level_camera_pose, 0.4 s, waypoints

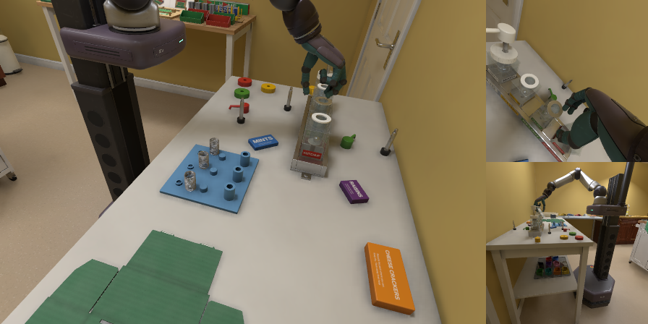R 204 259 617, 1 100 0, 100 -1 -3, 38, tips 15 20 125, 23 73 125, 6 73 125, -10 40 66, -21 39 60. Base. Camera 1289, 4 63 78, 100 -7 0
R551565404501600500600499497038t500500500i500500500m500500500r500500500l500500500 B500500500

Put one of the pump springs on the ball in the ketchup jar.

R517570381500600500597500475037m500501500r500500499
